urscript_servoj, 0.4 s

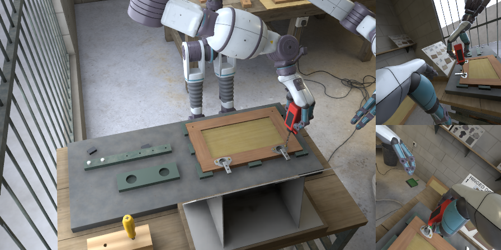R joints 115 24 -115 108 57 -60 88, 674 68 214, 1 1 -100, 98 18 1, 36, tips 21 29 153, 30 85 154, 6 87 154. L joints 52 53 -34 83 111 -68 -43, 712 318 192, -4 -42 -91, -55 76 -33, 119, tips 21 14 152, 30 -130 154, 6 -130 154. Torso joints 556. Base. Camera 1407 -522 1078, -67 18 -72, 26 96 0
servoj([2.0071, 0.4112, -2.0068, 1.8839, 1.0003, -1.0541, 1.5382]) # right
rq_move(177) # right
set_thumb([0.021, 0.029, 0.153]) # right
set_index([0.030, 0.085, 0.154]) # right
set_middle([0.006, 0.087, 0.154]) # right
servoj([0.9129, 0.9241, -0.5865, 1.4430, 1.9367, -1.1854, -0.7568]) # left
rq_move(0) # left
set_thumb([0.021, 0.014, 0.152]) # left
set_index([0.030, -0.130, 0.154]) # left
set_middle([0.006, -0.130, 0.154]) # left
set_torso([0.556])
set_base([0.000, 0.000, 0.0000])

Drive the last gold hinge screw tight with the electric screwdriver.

servoj([1.9994, 0.4087, -2.0109, 1.8827, 0.9884, -1.0539, 1.5454]) # right
rq_move(209) # right
set_thumb([0.024, 0.055, 0.146]) # right
set_index([0.029, 0.068, 0.149]) # right
set_middle([0.006, 0.078, 0.151]) # right
servoj([0.9158, 0.9230, -0.5865, 1.4410, 1.9364, -1.1867, -0.7570]) # left
set_base([0.000, 0.000, 0.0001])
